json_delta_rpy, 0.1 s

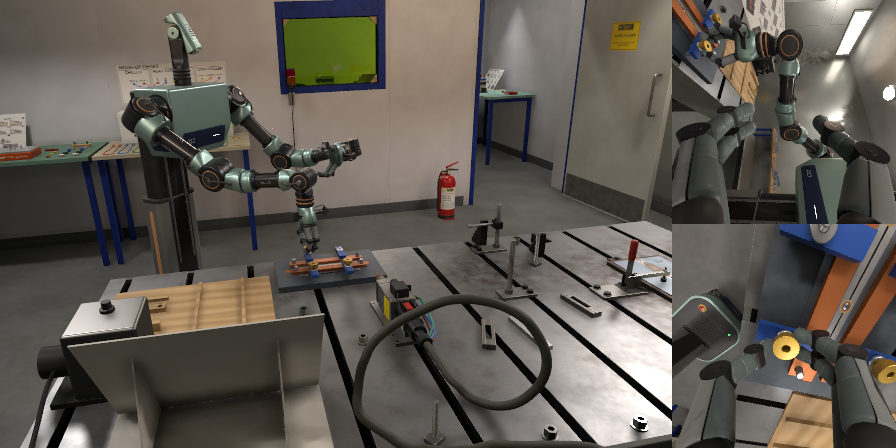R 630 -117 68, 0 -1 -100, 85 -53 0, 19, tips 0 -18 145, 12 18 146, -12 18 146. L 546 145 295, -6 -100 -4, -7 -3 100, 64, tips 0 41 146, 12 -40 147, -12 -40 147. Base. Camera 1455 -1427 707, -45 83 -34, 88 47 -4

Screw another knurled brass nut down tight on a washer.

{"right": {"rotation": {"roll": 0.2, "pitch": -0.1, "yaw": -12.1}, "grip": 0.04}}
